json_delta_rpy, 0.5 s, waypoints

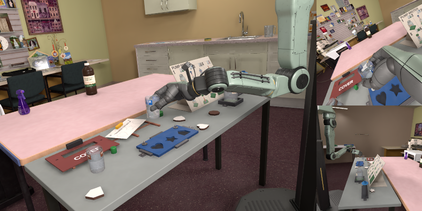R 580 46 175, 85 18 -50, 21 -98 0, 46, tips 20 21 149, 27 86 150, 5 87 150, -16 82 146. Base. Camera 480 940 458, 9 -95 -31, -99 -6 -9

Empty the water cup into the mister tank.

{"arm": {"position": {"x": -38.4, "y": -93.0, "z": 50.3}, "rotation": {"roll": 0.0, "pitch": 0.0, "yaw": -14.6}, "grip": 0.27, "thumb": {"thumb_x": 0.4, "thumb_y": 16.1, "thumb_z": -2.6}, "index": {"index_x": -0.2, "index_y": -9.7, "index_z": -1.8}, "middle": {"middle_x": 0.2, "middle_y": -5.0, "middle_z": -1.3}, "ring": {"ring_x": 0.2, "ring_y": -1.7, "ring_z": -1.0}}}
